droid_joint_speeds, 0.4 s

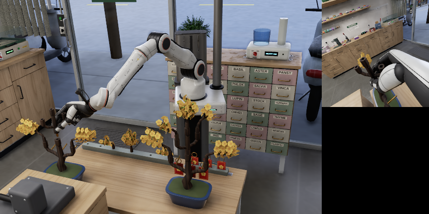R joints 39 46 73 125 -64 10, 574 -665 308, 41 -68 -61, -86 -51 -2, 14, tips 21 48 176, 34 81 177, 9 85 178, -15 60 80, -31 59 72. Torso joints 574. Base. Camera 1921 -73 1033, -90 -6 -43, -4 100 -6

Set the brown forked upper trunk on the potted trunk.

[-0.01, 0.07, -0.03, -0.03, 0.01, 0.05, 1.00, 0.001, -0.002, 0.002, -0.001, 0.003, 0.002, 0.000, 0.000, 0.000, 0.000, 0.000, 0.000, 0.000, 0.000, 0.000, 0.000, 0.000, 0.000, 0.000]
